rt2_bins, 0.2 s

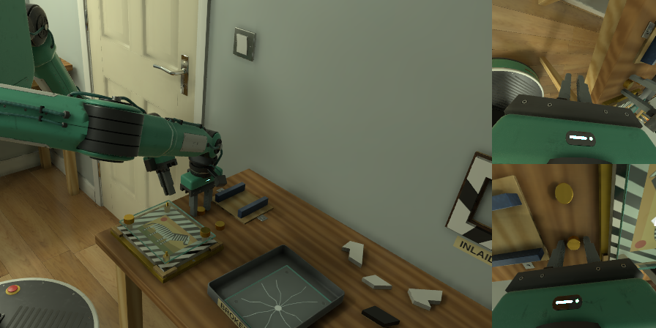R 597 94 815, 0 1 -100, -66 -75 -1, 36. L 483 216 779, 38 -33 -86, 65 -56 51, 13. Base. Camera 713 -883 1529, 0 87 -49, 99 6 10

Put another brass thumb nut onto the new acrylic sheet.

0 128 128 128 128 128 128 245 128 128 128 128 128 128 226 128 128 128
